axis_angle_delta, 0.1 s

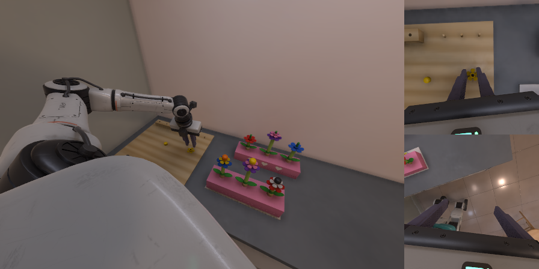R 366 -246 339, 0 0 -100, 0 -100 0, 128. L 411 512 54, 23 15 -96, 55 -84 0, 27. Base. Head 51 40. Camera 124 66 551, 48 60 -64, 78 -63 0

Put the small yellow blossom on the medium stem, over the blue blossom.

right position: 0.0 0.0 0.0
left position: -0.4 -0.3 -1.2; rotation: 0.00 0.00 1.00 1.5
base: 0.0 0.0 0.0
